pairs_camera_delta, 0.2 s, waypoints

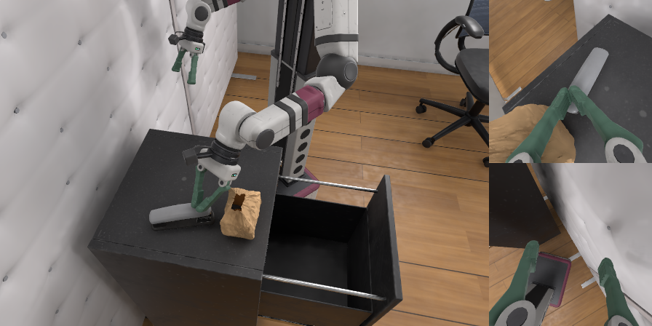R -211 -309 1150, -32 84 45, -58 -54 60, 100. L -99 93 736, -42 86 29, -76 -51 41, 0. Camera 1569, 0 -63 -78

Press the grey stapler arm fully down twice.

R: position x=+0 y=+0 z=+0 | L: position x=+1 y=+12 z=+15 rotation rx=+0.0 ry=-0.5 rz=-0.5
